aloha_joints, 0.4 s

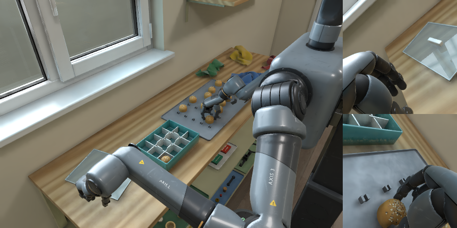R joints 24 69 -71 118 13 -34 56, 458 -171 29, 0 0 -100, 86 51 0, 24, tips 17 18 124, 26 74 125, 6 44 75, -13 40 66. L joints -29 48 29 118 60 -65 -5, 399 540 168, 0 0 -100, -100 0 0, 29, tips 17 -24 123, 26 -70 125, 6 -70 124, -13 -40 67. Torso joints 714. Base. Camera -57 740 801, 52 -62 -59, -77 -64 -1
[-0.510, 0.840, 0.514, 2.051, 1.052, -1.127, -0.091, 0.30, 0.017, -0.024, 0.123, 0.026, -0.070, 0.125, 0.006, -0.070, 0.124, -0.013, -0.040, 0.067, 0.426, 1.212, -1.248, 2.064, 0.219, -0.595, 0.986, 0.25, 0.017, 0.018, 0.124, 0.026, 0.074, 0.125, 0.006, 0.044, 0.075, -0.013, 0.040, 0.066, 0.714, 0.000, 0.000, 0.000]

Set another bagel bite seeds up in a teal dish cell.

[-0.510, 0.840, 0.516, 2.052, 1.054, -1.128, -0.091, 0.31, 0.017, -0.024, 0.123, 0.026, -0.070, 0.124, 0.006, -0.069, 0.124, -0.013, -0.040, 0.067, 0.476, 1.263, -1.266, 2.126, 0.256, -0.618, 1.000, 0.07, 0.018, 0.029, 0.122, 0.025, 0.062, 0.122, 0.006, 0.044, 0.071, -0.013, 0.040, 0.063, 0.713, 0.000, 0.000, 0.000]
